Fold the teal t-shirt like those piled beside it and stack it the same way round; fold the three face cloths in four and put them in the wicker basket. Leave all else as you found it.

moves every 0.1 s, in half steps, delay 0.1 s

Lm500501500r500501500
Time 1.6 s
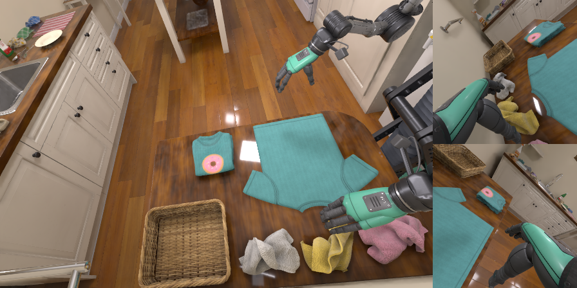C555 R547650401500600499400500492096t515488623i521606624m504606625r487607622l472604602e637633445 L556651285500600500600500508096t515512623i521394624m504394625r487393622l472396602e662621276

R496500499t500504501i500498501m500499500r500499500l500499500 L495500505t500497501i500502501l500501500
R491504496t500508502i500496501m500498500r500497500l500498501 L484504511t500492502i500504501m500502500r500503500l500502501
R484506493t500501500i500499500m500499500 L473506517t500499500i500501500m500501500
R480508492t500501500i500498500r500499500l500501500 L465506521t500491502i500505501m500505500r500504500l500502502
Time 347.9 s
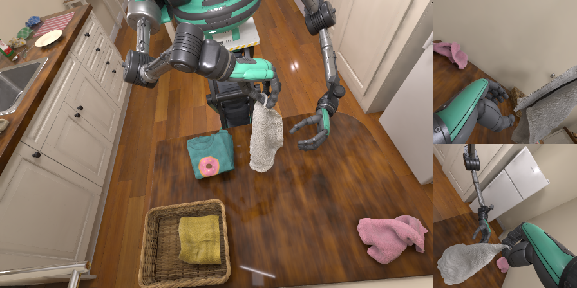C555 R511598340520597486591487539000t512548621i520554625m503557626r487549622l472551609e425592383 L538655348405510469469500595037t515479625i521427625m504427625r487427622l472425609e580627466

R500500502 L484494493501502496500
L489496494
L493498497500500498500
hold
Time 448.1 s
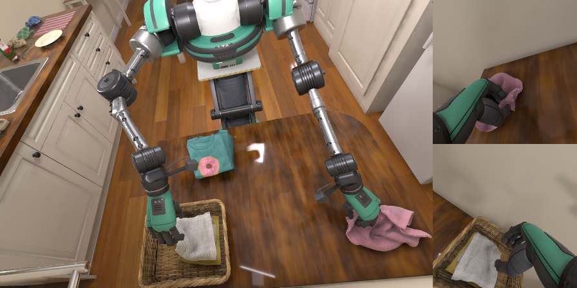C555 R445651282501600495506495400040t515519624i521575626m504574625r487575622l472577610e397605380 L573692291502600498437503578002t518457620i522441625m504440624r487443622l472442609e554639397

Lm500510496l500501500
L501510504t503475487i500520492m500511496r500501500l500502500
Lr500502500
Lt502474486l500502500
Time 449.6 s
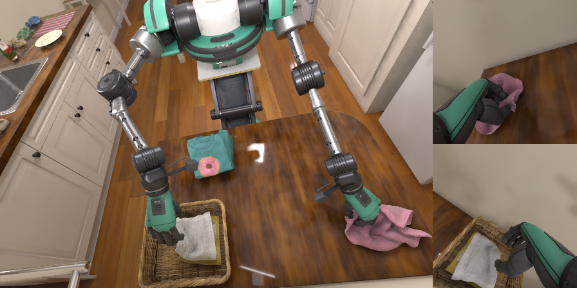C555 R445651282501600495506495400040t515519624i521575626m504574625r487575622l472577610e397605380 L573691291502600498437503578000t519457622i527443626m503441626r487448622l472446609e555639397

R500462500e514502510 L500470500e487454498
R498448500498500500500e520490510 L498448500498500500500t499470484l500501500e487438498
R501444504e522480508 L499442504m501514493r500501500e490438500
R500448502e520474508 L499448504i491520491m500514493e492436500
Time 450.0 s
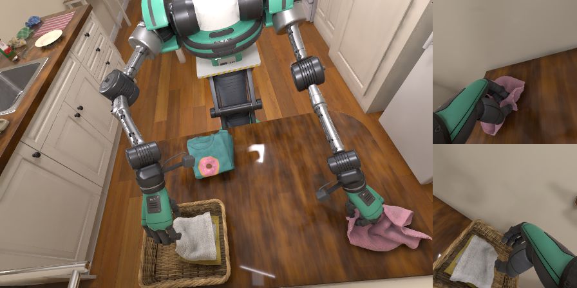C555 R445644281501600495506495400040t515519624i521575626m504574625r487575622l472577610e399604381 L573685291502600498437502578000t521457622i529443626m505441627r487449622l472447609e553631397

R500456500e520470506 L500454500e491434496
R500460498e518470507 L502458500e491434496
R500460500e518468507 L500458500i495522490e493434495
R502458502e520468506 L500458502e493432495
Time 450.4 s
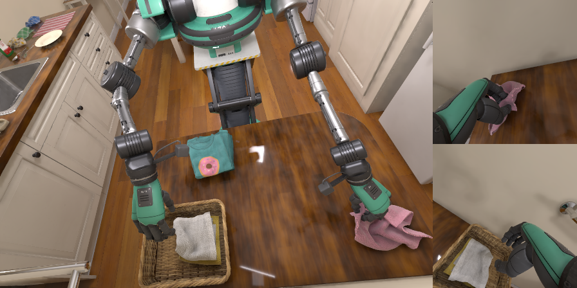C555 R445633282501600494506494400040t515519624i521575626m504574625r487575622l472577610e403598383 L573675291501600498437502578000t518457622i524442626m503442626r487450622l472448609e551618396

R500456502500500500500e522468506 L498458502e493430493
R500464500e522470506 L498462502i500523490e492426491
R500476500e522478506 L500474502502500500500e491424487
R500492500502500500500e517496505 Le494452491
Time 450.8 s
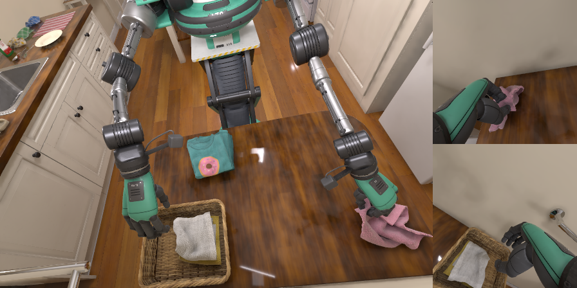C555 R445624282501600495506495400040t515519624i521575626m504574625r487575622l472577610e408591384 L573666291501600498437502578000t516456622i519442626m503442626r487450622l472448609e549603395

Re511506502
hold
hold
hold
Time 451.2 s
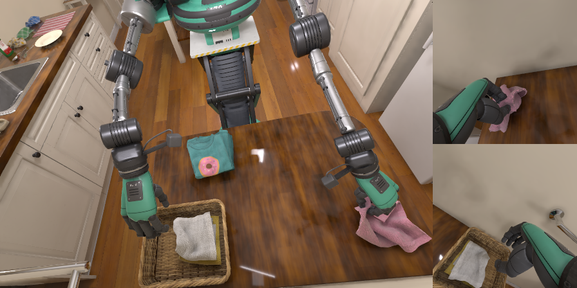C555 R445624282501600496506496400040t515519624i521575626m504574625r487575622l472577610e410591385 L573665292501600499437501578000t517457622i519442626m503442626r487450622l472448609e549597394

hold
hold
R503500506499500496500 L498490500
R507500513498502492500 L496482501
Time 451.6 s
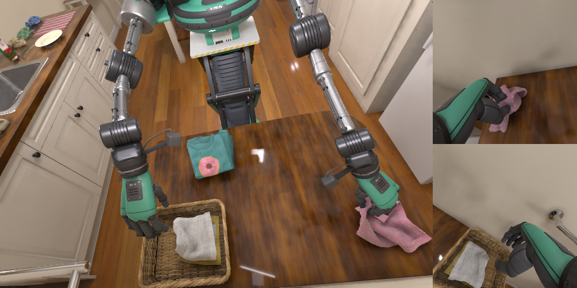C555 R445624282501600496506496400040t515519624i521575626m504574625r487575622l472577610e410591385 L573665292501600499437501578000t517457622i519442626m503442626r487450622l472448609e549597394

R508502519498502490500 L494478503
R508502521498502488500 L495476507500502502500
R508504523497502486500 L496472509
R509504525497504484500m500501500 L495470507
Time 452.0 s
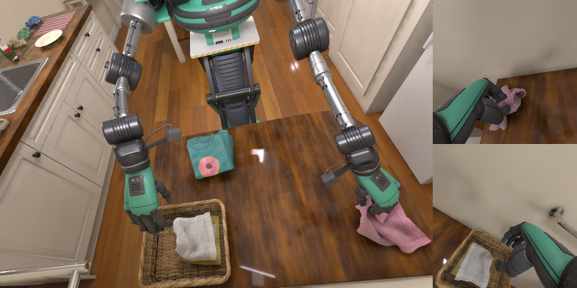C555 R447624285508600494505494400040t515519624i521575626m504574625r487575622l472577610e407594387 L572661292501600499437501578000t517457622i519442626m503442626r487450622l472448609e549602397

R511504526499504484500 L493468507500502500500
R512504528499504484500 L492468510
R512504530497502482500 L492466512
R512506532496502480500r500501500 L490464512500502502500
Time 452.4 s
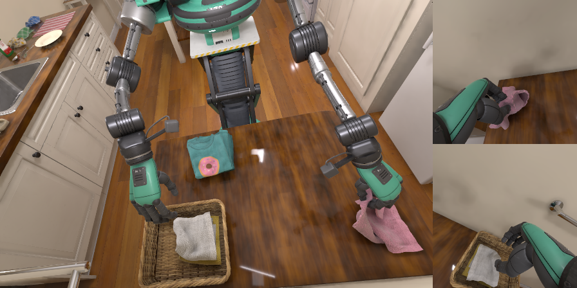C555 R450625290519598492501492400041t515519624i521575626m504575625r487575622l472577610e402600392 L571654294501600499438501579000t517457622i519442626m503442626r487450622l472448609e550606399

R515506534498504480500 L490462512
R515506536498504478500 L490462514502502500500e518508509
R515506538498504478500 L489462516502504500500e526506509
R515508538498504478500l500501500 L489460516e527504511
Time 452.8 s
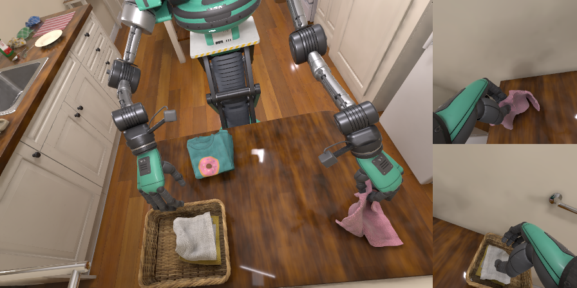C555 R454626297533594489497489401041t515519624i521575626m504575625r487576622l472577610e397606398 L569647297500600499439501579000t517457622i519442626m503442626r487450622l472448609e552609402

R517508537495504476500 L487460517500504502500e518504509
R518510539495504476500 L487462519
R518510541497504476500 L488460521498504500500
R518508541497504474500t500499500i500501500m500501500 L486458523498504498500
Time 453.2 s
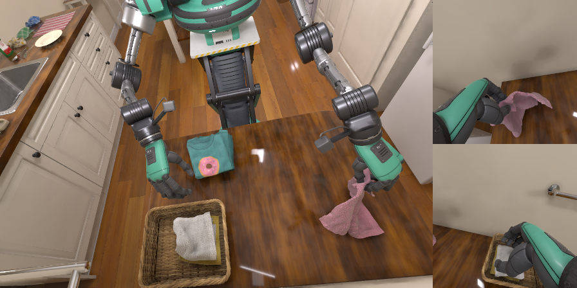C555 R458628305548587485492488401041t515519624i521575626m504575625r487576622l472578610e393613406 L566639300500600500441500581000t517457622i519442626m503442626r487450622l472448609e556610404

R518510541497504474500 L486460525498504498500
R518512541497506474500 L487460527500504500500
R520510543497506474500e491524547 L487460529500506500500
R520510543497504474500r500501500l500501500 L485460529500506498500
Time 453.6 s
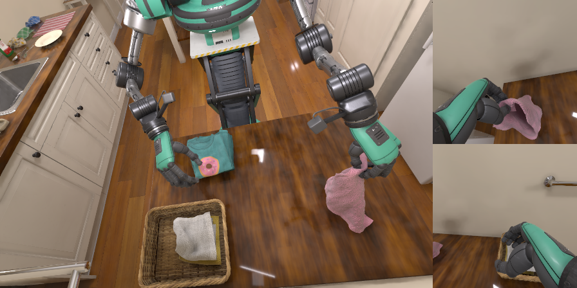C555 R462630314562576481486487402042t515518624i521575626m504576625r487576622l472578610e391619416 L563630305501600498444502583000t517457622i519442626m503442626r487450622l472448609e557613406

R520510543495504474500 L486460531498504498500
R520512543495504474500 L484462534498504500500
R520512543497504474500 L484464534500504500500
R520512543497504474500t500499500i500501500m500501500 L484464534500506498500
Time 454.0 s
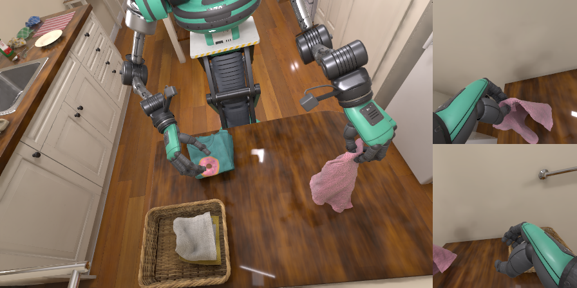C555 R467631323575562476480488403043t515518624i521576626m504576625r487577622l472579610e390624427 L560622312502600496447504584000t517457622i519442626m503442626r487450622l472448609e558615409

R520512543497504476500 L484466534
R520512541495504476500 L484468534498504500500
R520510541495504474500 L484468534498504500500
R520510541497506476500t500499500r500501500l500501500 L484470534500506498500l501501500
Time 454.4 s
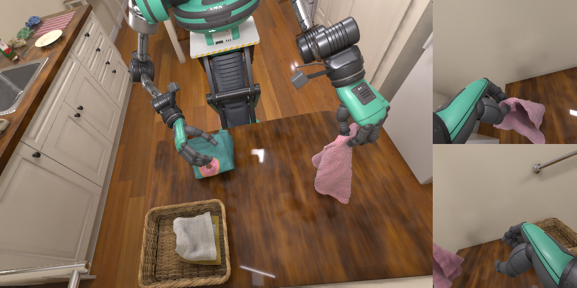C555 R471633331584547472474489404044t515517624i521576626m504577625r487577622l472579610e393630439 L557615319502600495449506586000t517457622i519442626m503442626r487450622l472448609e559617411

R520510539497506476500 L486472533500506498500
R519512537497504476500 L486474531
R519510537496504478500 L486476531498504500500
R519508537496504478500i500501500m500501500 L483478530498506500500
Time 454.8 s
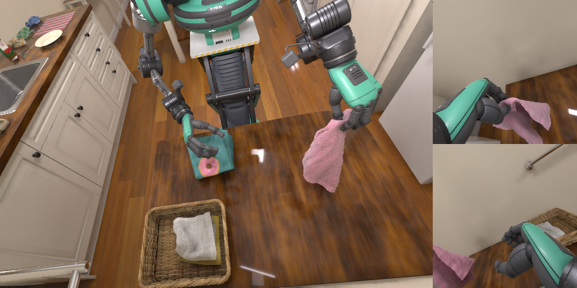C555 R476635340589531468469492405045t515517624i521576626m504577625r487577622l472579610e399634451 L553609326503600494452507588000t517456622i519442626m503442626r487450622l473448609e560618412

R517510535498504480500 L484480532500506498500
R517510533498502480500 L485480529500506498500
R516508531496502480500 L485482529500506500500
R516510530497502482500r500501500 L485484527498506500500
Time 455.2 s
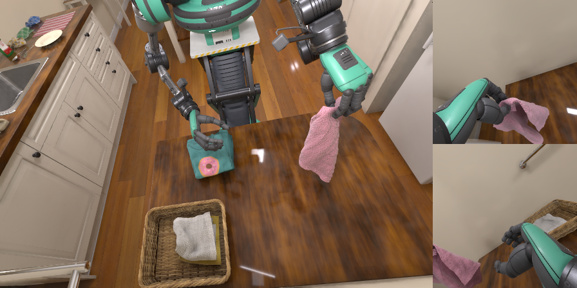C555 R479636347592517465465495406046t515517624i521577626m504577626r487577622l472579610e404635460 L550605333504600492456509589000t517456622i519442626m503442626r487450622l473449609e560619414

R515508526499504484500 L487486527498506500500
R515506524499504484500 L488486525
R513506524497502486500 L488488523500504500500
R510506522498502488500 L488490521500504498500
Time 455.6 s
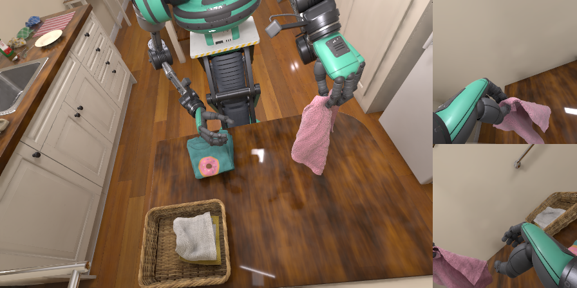C555 R483637352592504462462498408046t515517624i521577626m504578626r487578622l472579610e408635467 L547602338503600491459510591000t517456622i519442626m503442626r487450622l473449609e560620415

R508506519498502488500 L489492518500504498500
R509504515498502490500 L493492516
R506502509501500494500 L496496509500502500500
L499498504
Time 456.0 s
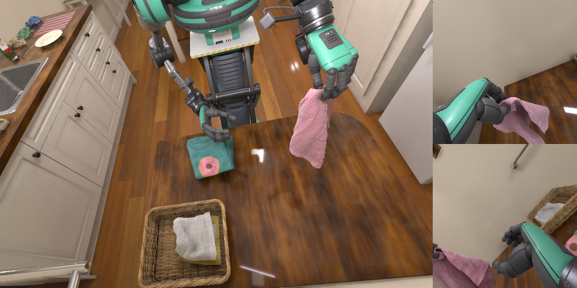C555 R485638356592496460460499408046t515517624i521577626m504578626r487578622l472579610e409635470 L545600342504599490462511592000t517456622i519442626m503442626r487450622l473449609e560621416

hold
R500500500
hold
hold
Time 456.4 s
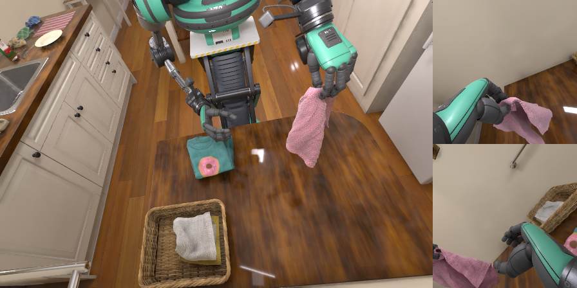C555 R485638357592495461461500408046t515517624i521577626m504578626r487578622l472579610e409635470 L545600343504599490462511592000t517456622i519442626m503442626r487450622l473449609e560621416

hold
hold
hold
hold
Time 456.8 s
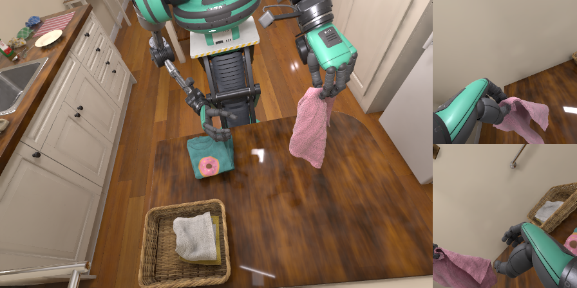C555 R485638357592495461461500408046t515517624i521577626m504578626r487578622l472579610e409635470 L545600343504599490462511592000t517456622i519442626m503442626r487450622l473449609e560621416

hold
hold
hold
hold
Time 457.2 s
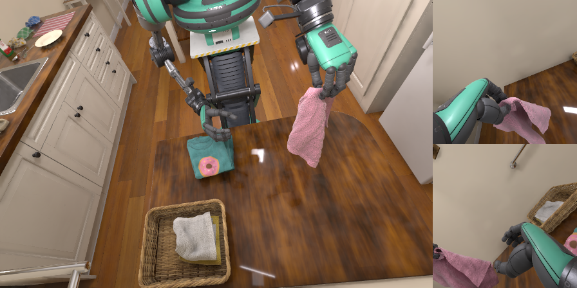C555 R485638357592495461461500408046t515517624i521577626m504578626r487578622l472579610e409635470 L545600343504599490462511592000t517456622i519442626m503442626r487450622l473449609e560621416

hold
hold
hold
hold
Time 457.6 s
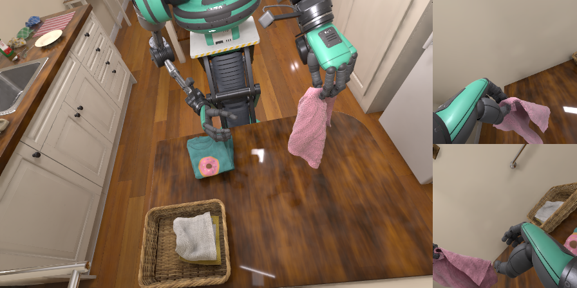C555 R485638357592495461461500408046t515517624i521577626m504578626r487578622l472579610e409635470 L545600343504599490462511592000t517456622i519442626m503442626r487450622l473449609e560621416

hold
hold
hold
hold
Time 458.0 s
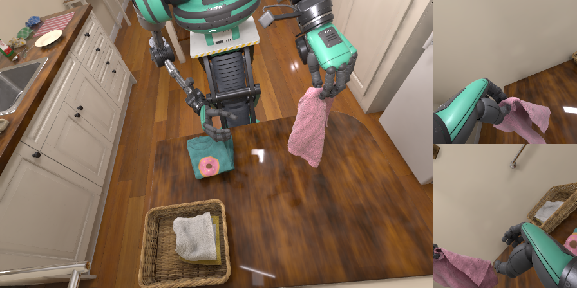C555 R485638357592495461461500408046t515517624i521577626m504578626r487578622l472579610e409635470 L545600343504599490462511592000t517456622i519442626m503442626r487450622l473449609e560621416

hold
hold
hold
hold
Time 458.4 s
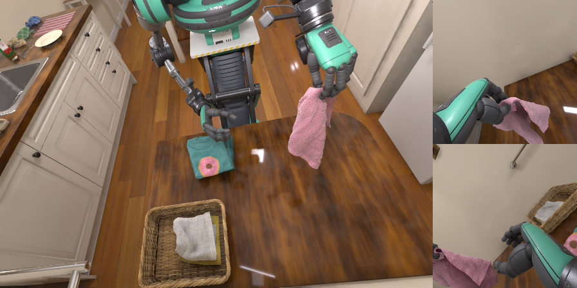C555 R485638357592495461461500408046t515517624i521577626m504578626r487578622l472579610e409635470 L545600343504599490462511592000t517456622i519442626m503442626r487450622l473449609e560621416

hold
hold
hold
hold
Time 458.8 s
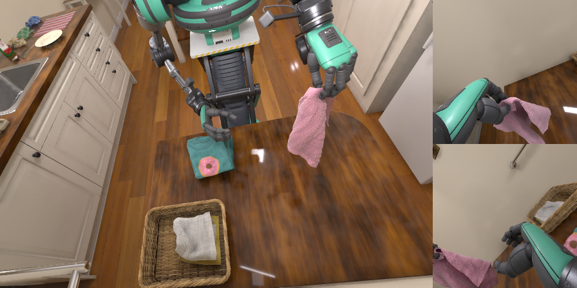C555 R485638357592495461461500408046t515517624i521577626m504578626r487578622l472579610e409635470 L545600343504599490462511592000t517456622i519442626m503442626r487450622l473449609e560621416

hold
hold
hold
hold
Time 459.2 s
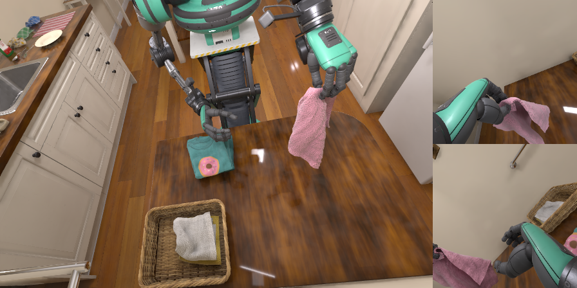C555 R485638357592495461461500408046t515517624i521577626m504578626r487578622l472579610e409635470 L545600343504599490462511592000t517456622i519442626m503442626r487450622l473449609e560621416

hold
hold
hold
hold
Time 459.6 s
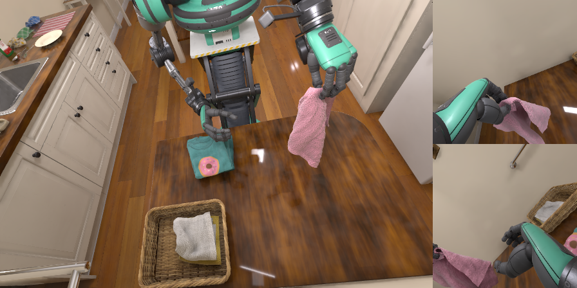C555 R485638357592495461461500408046t515517624i521577626m504578626r487578622l472579610e409635470 L545600343504599490462511592000t517456622i519442626m503442626r487450622l473449609e560621416

R502500498 L500500500500504500500
R503500495498498500500 L498500500500510500500
R505500493 L498500502500512500500
R505500493500496500500 L498500502500514500500
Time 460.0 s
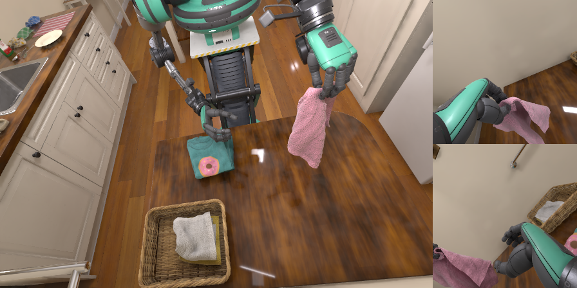C555 R485638357592495461461500408046t515517624i521577626m504578626r487578622l472579610e409635469 L545600343504599490465511593000t517456622i519442626m503442626r487450622l473449609e560621416

R504500491 L498500502500516500500
R504500491500496502500 L498498502500516500500
R506500491500496502500 L499500504500518500500
R506500491500496500500 L499500504500518500500
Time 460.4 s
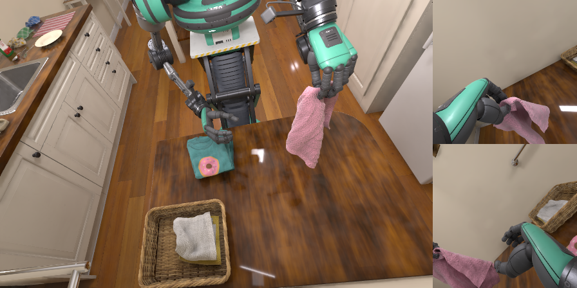C555 R486638355593495463463500407046t515517624i521577626m504578626r487578622l472579610e407635466 L544600343503599490476510596000t517456622i519442626m503442626r487450622l473449609e561621417

R506500491500496500500 L498500502500520502500
R506500489500494500500 L498500502500522502500
R506500487500494500500 L499500504500522500500
R508500486500494502500 L499500504498522500500
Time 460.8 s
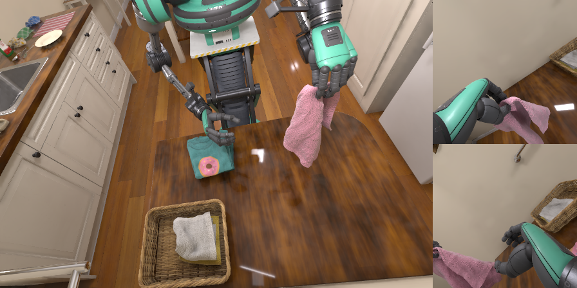C555 R488638353594496467467500406046t515517624i521577626m504578626r487578622l472579610e405636461 L544600344500599490490510599000t517456622i519442626m503442626r487450622l473449609e562622419

R508500488500494502500 L499500504498524500500
R508500488500494500500 L499500504500524500500
R510500486500494500500 L498498502500526500500
R507500484500494502500 L496500503500526500500
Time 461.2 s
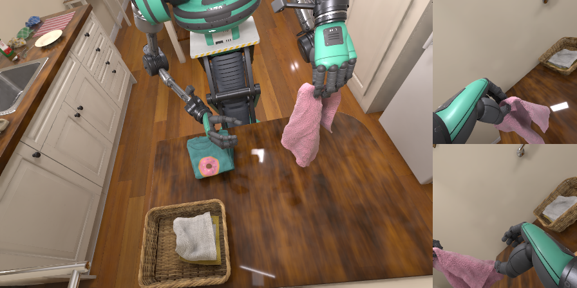C555 R490639350596496471471500404046t515517624i521577626m504578626r487578622l472579610e403635455 L544600345499599489507511599000t518456622i519441626m503443626r487450622l473449609e563623420

R510500486500494502500 L497500505500526500500e513496504
R510502486500494500500 L497500505500528500500t502471484e526492507
R510500486500494500500 L499500504500528502500e536486509
R509500484500494500500 L499500504500528502500e540484509
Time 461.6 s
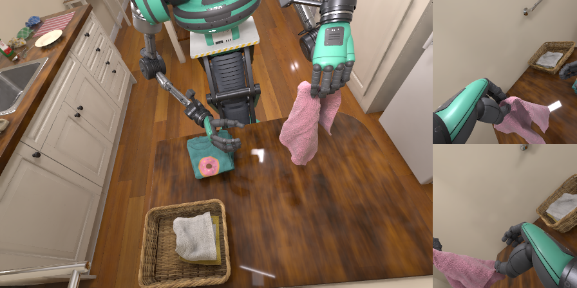C555 R492639347597496475475500403046t515517624i521577626m504578626r487578622l472579610e401634448 L543600345497599490527511596000t518456622i519441626m503443626r487450622l473449609e566622421

R509500484500492502500 L499500504500530500500e538484509
R509502482500492502500r500499500 L497500505500530500500
R509500482500494500500 L497498505500530502500r500501500e523486504
R509502484500494500500 L497500505500530502500e530482506
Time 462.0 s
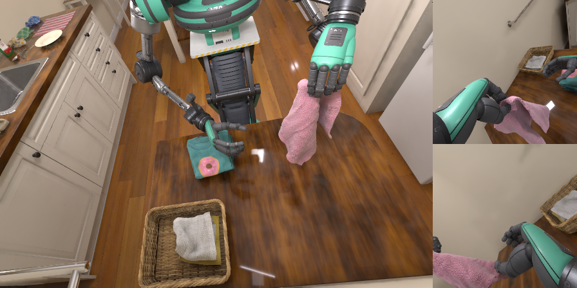C555 R494639344598497481481500402046t515517624i521577626m504578626r487578622l472579610e398632440 L542601346495599491546510588000t518456622i519441626m503443626r487450622l473449609e573619422

R510498486500492502500 L499500504500530500500
R509500484500492502500 L497500505500530500500
R509500484500494500500 L497500505500530500500
R509500484500494500500 L497500505500530500500e516486497
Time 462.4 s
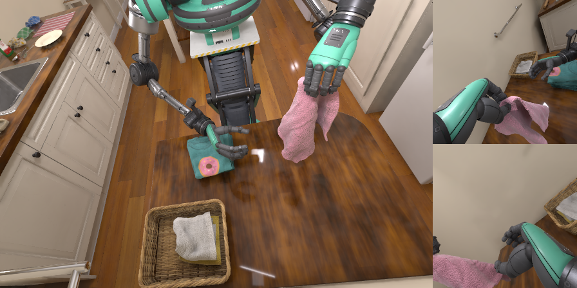C555 R496639341599498486486500401046t515517624i521577626m504578626r487577622l472579610e396629432 L542601347493599492565510576000t518456622i519441626m503443626r487451622l473449609e577616423

R511500484500494502500 L497500505500530500500i500524490e524478499
R511500484500492502500i500499500m500499500 L499500504500530502500
R511500484500492502500 L499498504500530502500
R509502482500494500500 L496500503500530500500m501512494e513484491
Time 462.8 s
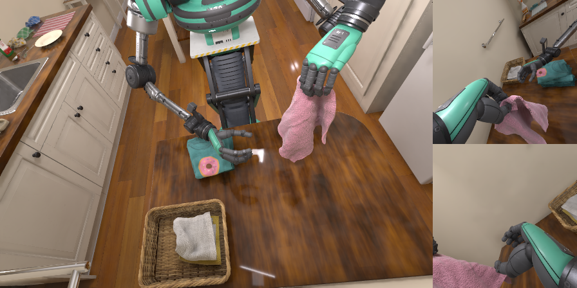C555 R498640337600498491491500400046t515517624i521577626m504577626r487577622l472579610e395626424 L541601348492599494580510559000t520456622i522441626m503444626r487451622l473449609e581612422

R509502484500494500500 L494500503500528500500i497524489e522478496
R509500484500494502500 L497500505500528500500
R509498484500494502500 L499500504500528500500t500470483l500501500e511480494
R508500486500494500500t500501500 L497500505500528500500e515474495
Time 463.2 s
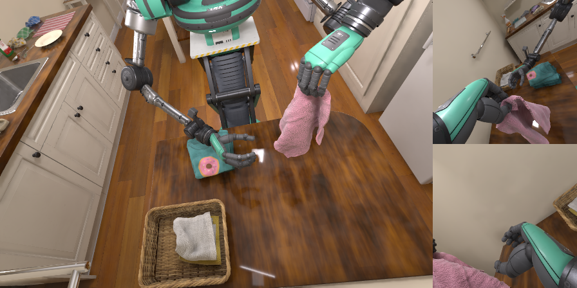C555 R500640334600498496496500400045t515517624i521576626m504577625r487577622l472579610e396623417 L540601349491599496591510541000t520456622i522442626m503446625r487451622l473449609e583608420

R508500486500492500500 L497498505500528500500e519472494
R510500486 L497500505500526500500e515474493
R509502484500494502500 L498502502500526502500r500501500
R510500486500494502500 L498498502500526502500e504480489
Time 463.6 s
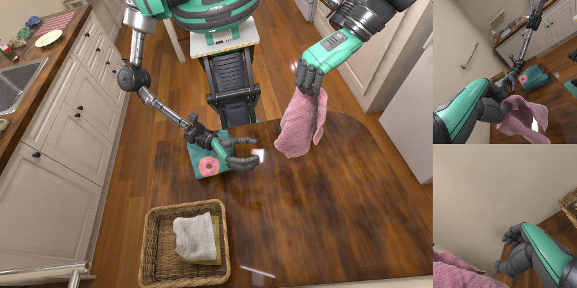C555 R502640331600498500500500400044t515517624i521576626m504577625r487577622l472579610e397619410 L540601350490600498597510522000t520456622i522441626m503446625r487451622l473450609e586603419

R508500486498494502500 L496500503500524500500e508476490
R508500488498494500500 L497500505500522500500e511474492
R508498488500494500500 L497500505500522500500e509476492
R506500489 L499500504500522500500
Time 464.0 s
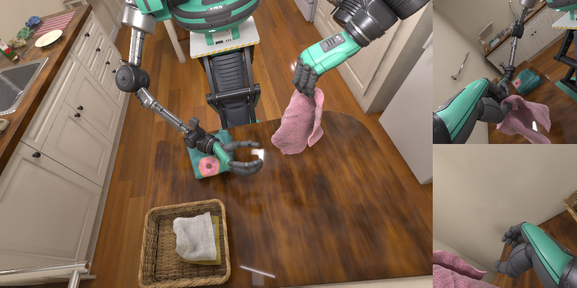C555 R504641328600499505505499400044t515517624i521576626m504577625r487577622l472579610e399615405 L539601351489599500599511504000t521456622i522441626m503447624r487452622l473450609e588598416

R506500489500496502500 L498500502500520500500e502482489
R506500491500496502500l500499500 L496500503500520500500e504478491
R506498491500496500500 L498498502500518500500
R506500491500496500500 L498498502500516500500e500484492
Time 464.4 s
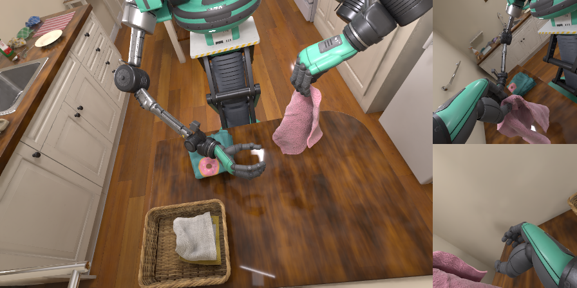C555 R505641326600500508508500400044t515517624i521576626m504577625r487577622l472579610e401612401 L539602351490599502599510489000t521456622i522441626m503447624r487452622l473450609e588594414

R506500491500496500500 L498500502500516500500
R505500493500496500500 L498500502500514500500i497525489m502509496e501486494
R505500495 L498500502500512500500
R503500495500498500500 L498498502500510500500i497525489e503486495
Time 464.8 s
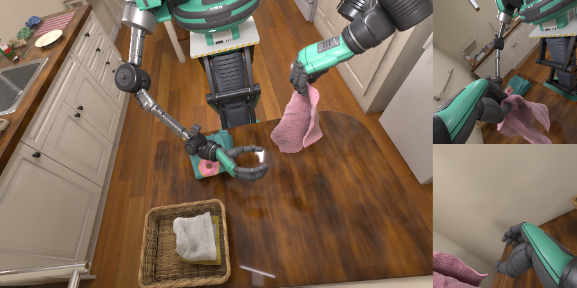C555 R507641324599500511511500401044t515517624i521576626m504577625r487577622l472579610e403610398 L538602352490599503597511478000t521456622i522441626m503447624r487452622l473450609e588591412

L498498502500508500500
R500498498 Lm501509495
R500498500
L500500500
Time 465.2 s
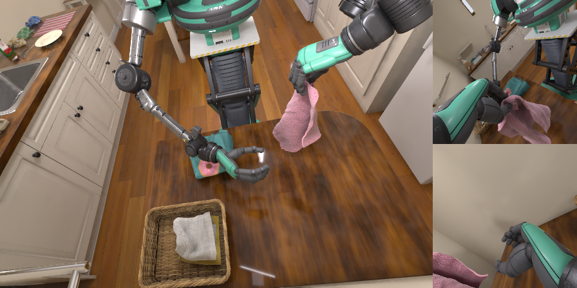C555 R507641324599500512512500401044t515517624i521576626m504577625r487577622l472579610e404610397 L538601352490599503596510472000t521456622i522441627m504448625r487452622l473450609e588590412

hold
hold
hold
hold
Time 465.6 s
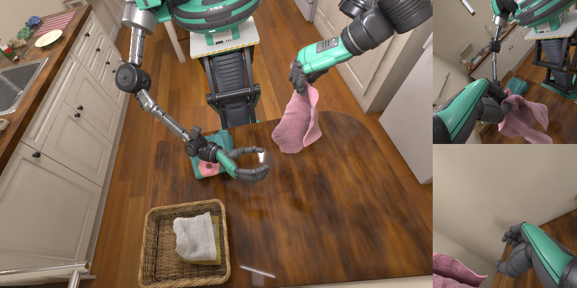C555 R507641324599500512512500401044t515517624i521576626m504577625r487577622l472579610e404610397 L538602352490599503596510472000t521456622i522441627m504448625r487452622l473450609e588590412

hold
hold
hold
hold
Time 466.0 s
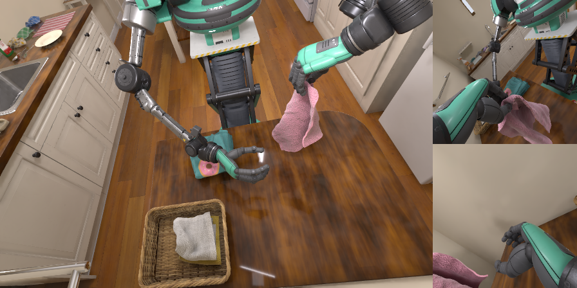C555 R507641324599500512512500401044t515517624i521576626m504577625r487577622l472579610e404610397 L538602352490599503596510472000t521456622i522441627m504448625r487452622l473450609e588590412

hold
hold
hold
hold
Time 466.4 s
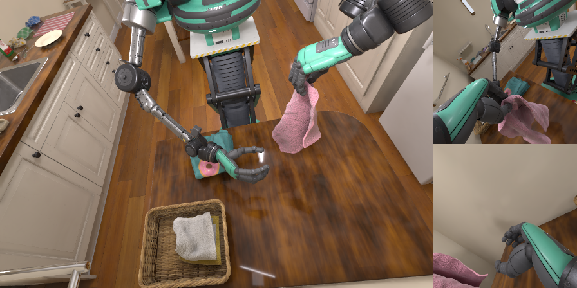C555 R507641324599500512512500401044t515517624i521576626m504577625r487577622l472579610e404610397 L538602352490599503596510472000t521456622i522441627m504448625r487452622l473450609e588590412

hold
hold
hold
hold
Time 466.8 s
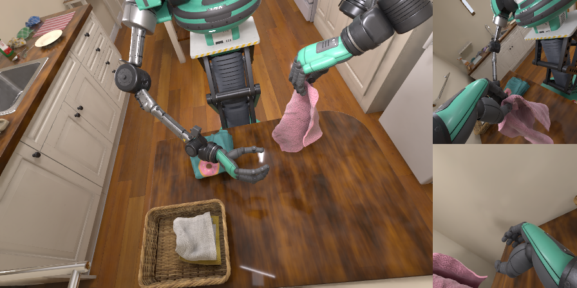C555 R507641324599500512512500401044t515517624i521576626m504577625r487577622l472579610e404610397 L538602352490599503596510472000t521456622i522441627m504448625r487452622l473450609e588590412

hold
hold
hold
hold
